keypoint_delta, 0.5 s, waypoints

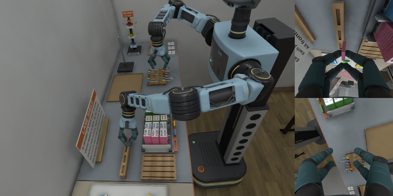R 2 584 857, 1 100 0, -95 1 32, 49, tips 19 -33 131, 19 32 131, -19 32 131, -19 -33 131. L -182 730 455, -16 87 -47, 99 14 -7, 1, tips 18 8 130, 19 -9 130, -19 -4 130, -19 5 130. Base. Camera 1656, -8 70 71, 99 12 0

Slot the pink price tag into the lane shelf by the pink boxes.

R500500500505500498496500501t500500500i500500500m500500500r500499500 L624436512486491490495491490t500478487i500534476m500532474r500469475 B500500500
